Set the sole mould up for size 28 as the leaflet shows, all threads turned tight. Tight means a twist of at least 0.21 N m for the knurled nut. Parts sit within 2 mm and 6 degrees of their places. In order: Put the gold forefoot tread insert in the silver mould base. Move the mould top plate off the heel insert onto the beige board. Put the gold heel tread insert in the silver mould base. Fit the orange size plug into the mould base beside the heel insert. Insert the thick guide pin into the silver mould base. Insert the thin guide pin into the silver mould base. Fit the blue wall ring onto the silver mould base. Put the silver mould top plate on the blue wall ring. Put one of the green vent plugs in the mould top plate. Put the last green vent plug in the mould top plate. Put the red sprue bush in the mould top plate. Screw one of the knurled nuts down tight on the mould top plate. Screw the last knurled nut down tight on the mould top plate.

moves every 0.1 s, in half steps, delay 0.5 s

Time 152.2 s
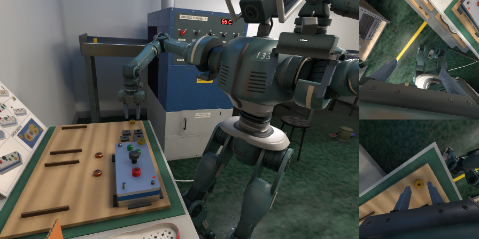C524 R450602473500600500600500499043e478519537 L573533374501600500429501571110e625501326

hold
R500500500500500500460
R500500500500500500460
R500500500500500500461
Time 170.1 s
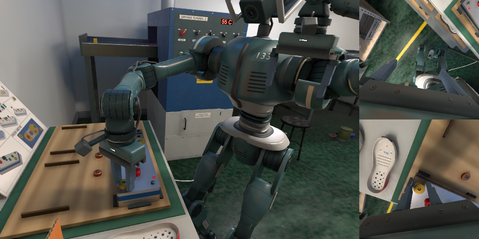C524 R471594352501600500407501538037e470540427 L573533374501600500429501571110e625502326

R502500501500622500500
R503500500502620501500
R503500500502620501500
R503500500500622503500
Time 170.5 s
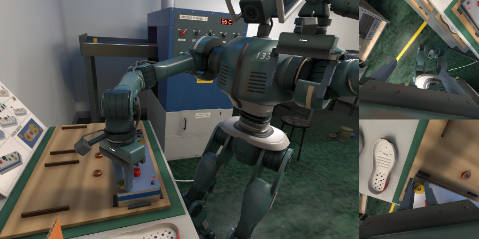C524 R471594352501600500434501575026e470541427 L573533374501600500429501571110e625502326

R501500498502620501500
R501500498500620500500
R501500498499622502500e506516499
R501500498499622502500
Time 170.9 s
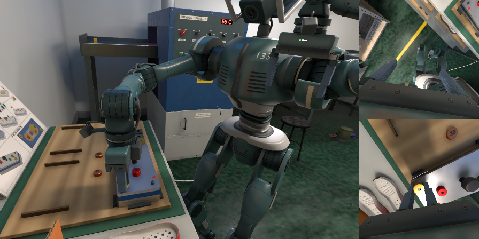C524 R471594352500600500517500599026e471543427 L573532374501600500429501571110e625502326

R501500498499622502500
R501500498500620503500
R501500498500620503500
R501500498500620503500
